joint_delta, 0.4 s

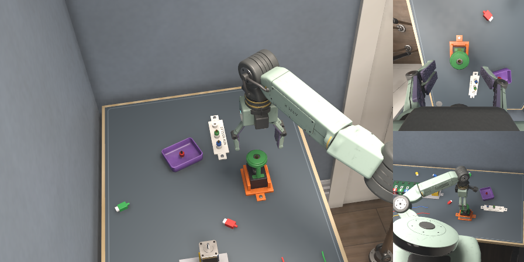R joints -50 113 75 110 63 95 30, 647 -75 160, 0 0 -100, 100 -7 0, 94. Torso joints 588. Base. Camera 894 790 1190, -7 -67 -74, -98 19 -8

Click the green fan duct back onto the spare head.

R476534433492443545496526 B500500500
